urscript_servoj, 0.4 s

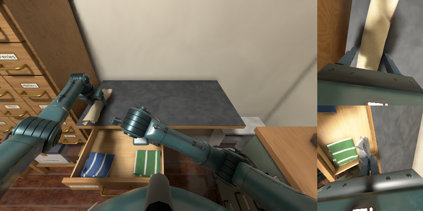R joints 43 0 -64 105 11 -110 -23, 431 56 959, 53 0 -85, 85 0 53, 5. L joints 60 19 -22 33 29 -73 -5, 680 356 881, 31 1 -95, 0 -100 -1, 78. Torso joints 446. Base. Head 0 42. Camera 113 0 1380, 74 0 -67, 0 -100 0
servoj([0.7532, -0.0084, -1.1138, 1.8384, 0.1835, -1.9238, -0.4041]) # right
rq_move(244) # right
servoj([1.0541, 0.3264, -0.3809, 0.5808, 0.4996, -1.2734, -0.0786]) # left
rq_move(75) # left
set_torso([0.446])
set_base([0.000, 0.000, 0.0000])
set_head([0.0010, 0.7346])

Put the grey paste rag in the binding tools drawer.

servoj([0.7655, -0.1193, -1.1362, 1.7238, 0.1768, -1.9254, -0.3805]) # right
set_base([0.000, 0.000, 0.0001])
